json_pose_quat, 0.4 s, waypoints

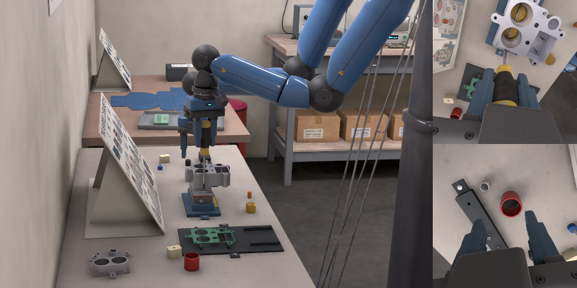R 524 -240 86, -1 0 -100, 97 -25 -1, 52. L 526 29 210, 0 0 -100, -98 -20 0, 29. Base. Camera 749 1764 746, -14 -94 -30, -99 14 2
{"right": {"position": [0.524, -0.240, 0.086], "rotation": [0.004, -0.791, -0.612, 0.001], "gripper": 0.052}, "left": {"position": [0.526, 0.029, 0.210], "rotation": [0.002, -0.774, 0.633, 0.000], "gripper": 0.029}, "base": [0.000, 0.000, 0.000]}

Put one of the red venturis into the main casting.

{"right": {"position": [0.534, -0.241, 0.080], "rotation": [0.001, -0.791, -0.612, -0.001]}, "left": {"position": [0.526, 0.029, 0.209], "gripper": 0.000}, "base": [0.000, -0.001, 0.000]}
